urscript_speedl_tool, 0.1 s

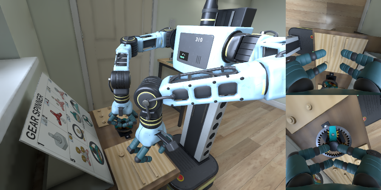R -76 402 473, 0 100 0, 100 0 1, 14, tips 19 -15 109, 19 16 109, -19 7 105, -19 -7 105. L 38 362 297, 7 100 5, -81 8 -58, 29, tips 19 23 109, 19 -22 109, -19 -22 109, -19 23 109. Base. Camera 449, 1 46 89, 100 -3 0

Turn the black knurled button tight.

speedl(in_tool([0.004, -0.045, 0.000, 0.00, -0.02, 2.18]), a=5) # right
rq_move(255) # right
set_thumb([0.000, 0.000, 0.000]) # right
set_index([0.000, 0.000, 0.000]) # right
set_middle([0.000, 0.000, 0.000]) # right
set_ring([0.000, 0.000, 0.000]) # right
speedl(in_tool([0.000, 0.000, 0.000, 0.00, 0.00, 0.00]), a=5) # left
rq_move(189) # left
set_thumb([0.000, 0.000, 0.000]) # left
set_index([0.000, 0.000, 0.000]) # left
set_middle([0.000, 0.000, 0.000]) # left
set_ring([0.000, 0.000, 0.000]) # left
set_base([0.000, 0.000, 0.00])
